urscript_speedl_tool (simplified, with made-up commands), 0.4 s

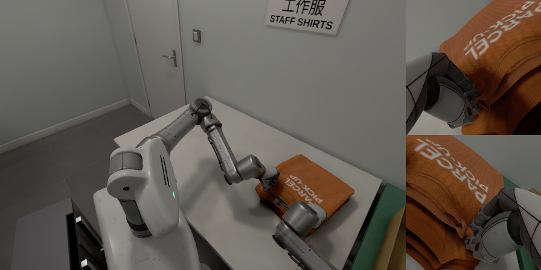R 382 749 381, 9 99 5, 85 -10 52, 0, tips 18 48 131, 22 64 135, 7 61 134, -11 58 132. L 286 750 552, 10 99 6, -85 11 -51, 0, tips 19 -49 130, 21 -64 135, 5 -60 134, -11 -58 132. Base. Camera 792, -1 63 78, 100 2 0

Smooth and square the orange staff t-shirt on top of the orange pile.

right: speedl(in_tool([0.000, 0.004, -0.019, 0.01, 0.00, 0.00]), a=5)
right: rq_move(255)
right: set_thumb([0.000, 0.000, 0.000])
right: set_index([0.000, 0.000, 0.000])
right: set_middle([0.000, 0.000, 0.000])
right: set_ring([0.000, 0.000, 0.000])
left: speedl(in_tool([0.001, -0.003, -0.020, -0.02, 0.00, -0.02]), a=5)
left: rq_move(255)
left: set_thumb([0.000, 0.000, 0.000])
left: set_index([0.000, 0.000, 0.000])
left: set_middle([0.000, 0.000, 0.000])
left: set_ring([0.000, 0.000, 0.000])
set_base([0.000, 0.000, 0.000])
